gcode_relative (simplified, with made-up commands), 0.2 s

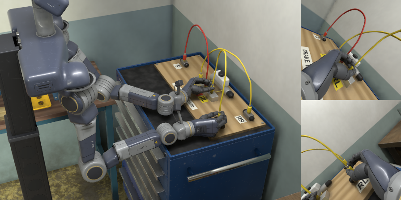R 621 -214 70, 81 56 -14, 58 -80 17, 8, tips 17 37 123, 24 59 125, 8 61 126, -10 43 56, -22 42 51. L 682 -27 69, 95 -26 -16, -29 -94 -17, 8, tips 19 -37 124, 23 -60 125, 6 -60 126, -10 -43 56, -22 -42 51. Base. Camera -105 -1406 1124, 28 76 -58, 94 -35 -1

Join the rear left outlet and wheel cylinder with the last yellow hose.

T1 G91 G1 X0.2 Y1.4 Z-11.0 A-2.0 B1.9 C-0.1 S0.0
T2 G91 G1 X0.5 Y-0.8 Z-10.9 A1.1 B1.8 C0.0 S0.0
